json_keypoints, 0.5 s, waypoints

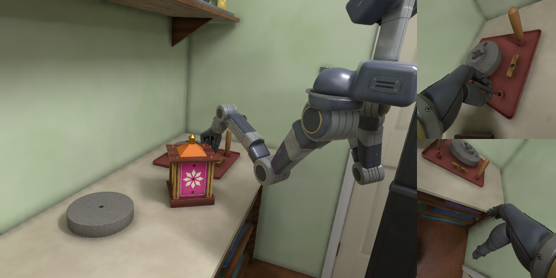R 335 -362 952, 0 0 -100, 100 0 0, 96, tips 15 -12 123, 21 106 124, 4 106 125, -13 107 122, -28 104 102. L 620 -24 902, 0 0 -100, -94 35 0, 3, tips 15 -36 124, 24 -55 126, 6 -53 125, -10 -41 58, -22 -41 53. Base. Camera -136 916 1354, 61 -73 -31, -75 -66 7
{"right": {"points": [335.7, -362.5, 1071.8, 277.4, -362.3, 952.0, 393.4, -362.2, 951.7], "thumb": [14.9, -12.1, 123.1], "index": [21.1, 105.7, 124.2], "middle": [4.0, 106.3, 125.3], "ring": [-12.5, 106.7, 121.6], "little": [-28.2, 104.4, 102.2]}, "left": {"points": [620.7, -23.9, 1021.9, 609.6, -19.7, 901.9, 631.3, -27.7, 901.9], "thumb": [15.2, -36.0, 124.0], "index": [24.4, -55.2, 125.9], "middle": [6.4, -53.0, 125.2], "ring": [-9.5, -40.8, 58.2], "little": [-21.6, -40.8, 53.2]}, "base": [0.0, 0.0, 0.000]}

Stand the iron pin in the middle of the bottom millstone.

{"right": {"points": [335.5, -362.5, 1071.8, 277.4, -362.2, 951.8, 393.4, -362.2, 951.7]}, "left": {"points": [644.1, 12.2, 1078.5, 634.6, 14.6, 958.5, 653.7, 8.7, 958.5], "thumb": [16.2, -43.4, 121.9], "index": [22.3, -49.0, 123.7], "middle": [6.1, -50.9, 124.1], "ring": [-10.5, -41.7, 57.4], "little": [-21.5, -40.8, 52.3]}}
